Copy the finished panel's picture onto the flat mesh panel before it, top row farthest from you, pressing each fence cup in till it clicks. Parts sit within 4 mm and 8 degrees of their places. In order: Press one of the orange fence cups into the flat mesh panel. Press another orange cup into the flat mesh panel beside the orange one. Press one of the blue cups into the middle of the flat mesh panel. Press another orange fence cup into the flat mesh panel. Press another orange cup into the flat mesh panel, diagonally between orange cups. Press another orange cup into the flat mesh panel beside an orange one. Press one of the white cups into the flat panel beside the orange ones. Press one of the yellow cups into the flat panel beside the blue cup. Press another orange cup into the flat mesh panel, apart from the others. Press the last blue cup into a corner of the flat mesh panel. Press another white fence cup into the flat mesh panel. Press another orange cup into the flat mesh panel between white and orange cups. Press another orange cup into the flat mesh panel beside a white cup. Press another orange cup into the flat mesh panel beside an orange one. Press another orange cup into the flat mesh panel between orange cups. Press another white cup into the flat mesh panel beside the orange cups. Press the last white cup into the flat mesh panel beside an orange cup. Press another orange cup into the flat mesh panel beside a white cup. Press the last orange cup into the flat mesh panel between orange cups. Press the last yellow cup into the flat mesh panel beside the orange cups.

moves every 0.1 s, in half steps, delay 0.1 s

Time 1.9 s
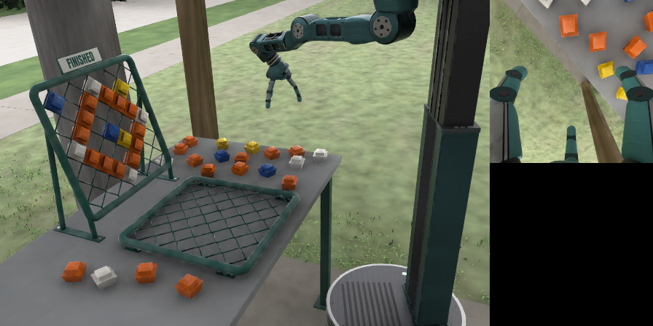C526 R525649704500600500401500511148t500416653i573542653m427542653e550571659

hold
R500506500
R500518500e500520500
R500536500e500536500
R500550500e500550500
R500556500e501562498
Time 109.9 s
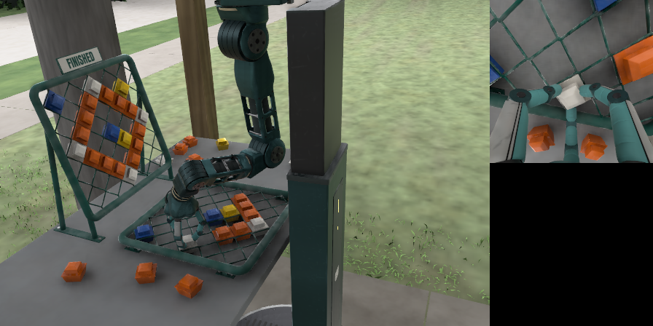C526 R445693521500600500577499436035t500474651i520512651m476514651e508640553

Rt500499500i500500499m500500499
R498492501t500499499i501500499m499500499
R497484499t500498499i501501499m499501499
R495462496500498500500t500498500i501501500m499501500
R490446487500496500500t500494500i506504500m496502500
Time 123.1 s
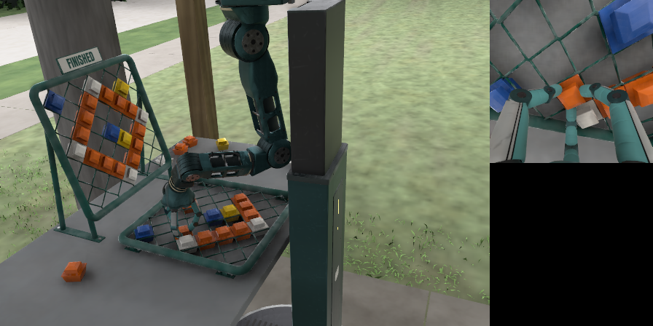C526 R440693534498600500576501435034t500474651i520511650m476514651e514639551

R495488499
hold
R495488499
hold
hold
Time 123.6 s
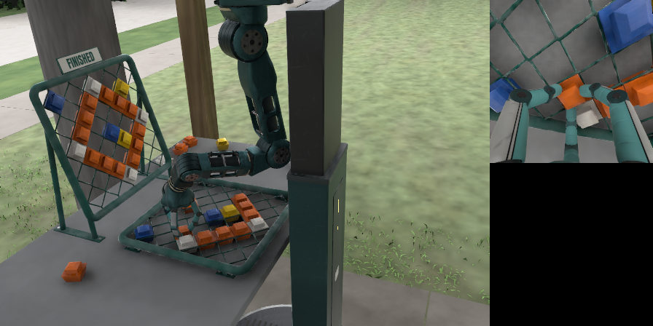C526 R440693534500600500576500435034t500474651i520511651m476514651e514639551

R495492499t500510496i488493494m513492494
Rt500500499i499500500m501500500
R495488499t500499500i501500500m499500500
R493480500t500499500i501501500m499501500
R492462498t500499500i501500499m499501499
R486450492500496500500t500498500i501500499m498501499
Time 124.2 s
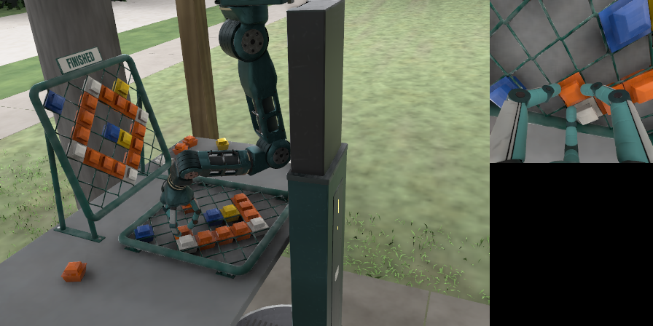C526 R439688534498600500576501435039t500472651i522513651m474515651e513639551

R462460479500488500500t500491500i510506500m492504500
R434478465500480500500t500490501i511506501m492504501
R414492454499476498500i509505501
R406498449501474497500i505503501
R404500450500474500500
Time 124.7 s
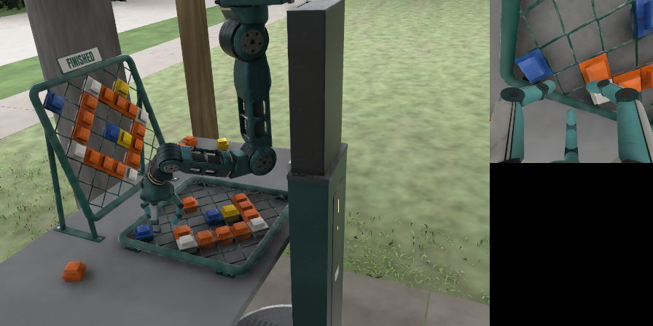C526 R425683526499600499585500447059t500462652i532519652m467519652e501641545

R406500449500472500500t500499500
R406498449500472500500
R406498449500472500500
R406500449498474501500
R406500449498474501500
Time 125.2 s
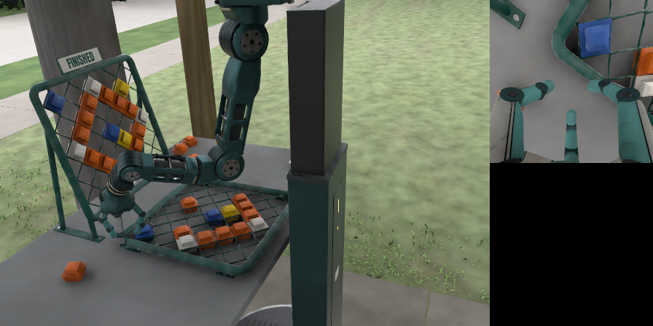C526 R398683511501600500596499472062t500460652i534520652m466519652e474637533

R405500447499472503500
R406498449499472503500
R411498453500474500500
R420500457500478500500
R437504466498482501500
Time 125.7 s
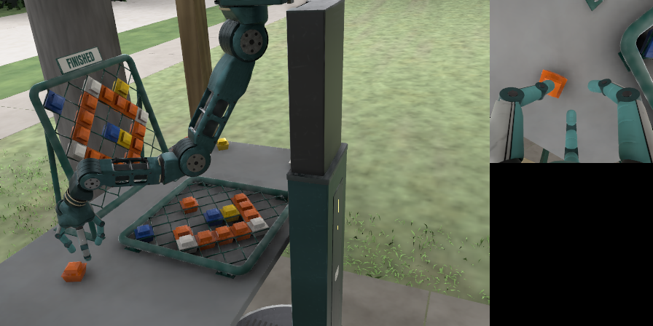C526 R376683500501600501600499493062t500460652i534520652m466519652e456629525

R455508476499486503500
R476512487
R492514495
R500510500
hold
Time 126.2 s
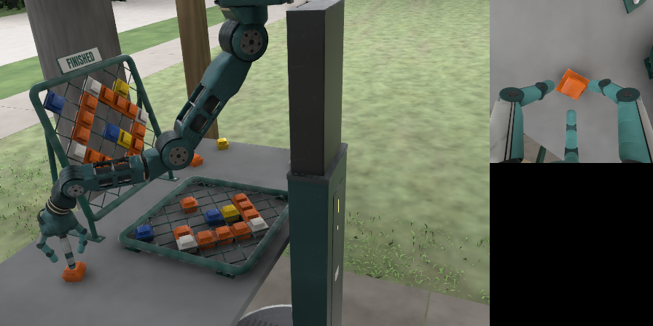C526 R368685495500600501600500501062t500460652i534520652m466519652e446621521

hold
hold
R508520502t500503500i498499500m502499500
R514538503t500508500i493496500m506496500
R511540503499498498500t500512500i490494500m510494500
R503526501t500512500i490494500m510495500
